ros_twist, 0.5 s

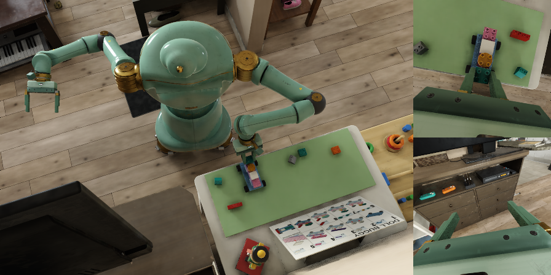R 182 -641 155, 93 -12 -36, -9 -99 10, 110. L 489 219 113, 39 9 -92, 21 -98 -1, 31. Base. Camera 937 5 1635, -35 3 -94, 11 99 -1

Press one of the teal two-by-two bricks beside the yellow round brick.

right_twist: {linear: {x: 0.000, y: 0.000, z: 0.000}, angular: {x: 0.00, y: 0.00, z: 0.00}}
right_gripper: {position: 0.110}
left_twist: {linear: {x: 0.008, y: 0.000, z: -0.030}, angular: {x: -0.01, y: 0.01, z: 0.00}}
left_gripper: {position: 0.000}
cmd_vel: {linear: {x: 0.000, y: 0.000}, angular: {z: 0.000}}
